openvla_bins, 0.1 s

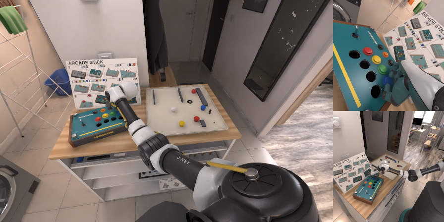R -271 10 793, -2 72 69, -80 -43 42, 10, tips 17 29 106, 18 64 106, 6 45 63, -10 43 57, -22 42 52. Base. Head -38 42. Camera 611, 1 -73 -68

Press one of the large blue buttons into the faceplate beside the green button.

128 128 128 128 128 128 0 127 125 129 128 130 128 128 128 128 128 128 128 128 128 128 128 128 128 128 128
